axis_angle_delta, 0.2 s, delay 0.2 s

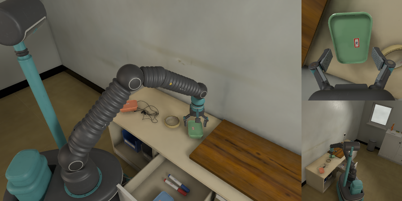R 640 257 435, 0 0 -100, -99 12 0, 92. Camera 399 -596 1282, 0 79 -61, 100 -4 -4

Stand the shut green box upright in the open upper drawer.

position: -0.1 -0.1 -0.8; rotation: 0.89 -0.45 -0.03 0.1; gripper: 7.2
